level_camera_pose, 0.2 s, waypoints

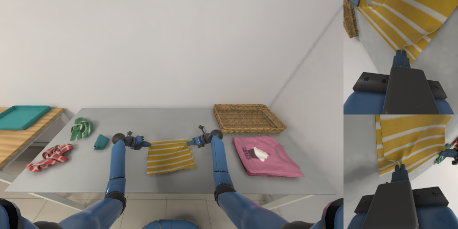R 126 733 487, -69 70 20, -69 -54 -48, 2. L -170 727 474, 66 70 29, -67 71 -20, 2. Base. Head 0 42. Camera 1601, 0 67 74, 100 0 0
R531683372431570520431446452002 L458682368566570529433571480002 B500500500 E500500

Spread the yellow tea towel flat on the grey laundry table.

R532687377433572519429446455000 L457686373563572528432569475000 E500501
